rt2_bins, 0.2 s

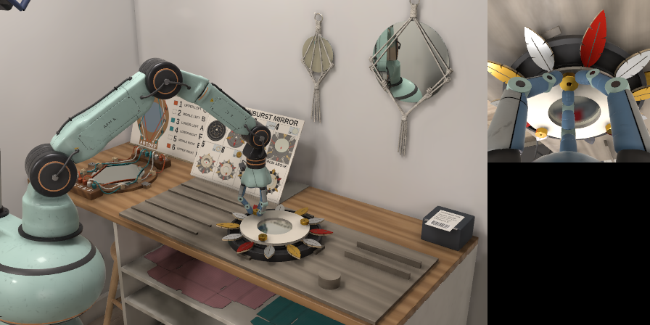R 513 -252 69, 0 -1 -100, 62 -78 0, 20, tips 0 -18 147, 16 9 146, -16 8 146. Base. Camera -850 -1347 950, 71 59 -38, 64 -77 -2

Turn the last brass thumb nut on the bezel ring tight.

0 128 128 128 129 127 44 245 128 128 128 128 128 128 128 128 128 128 128 128
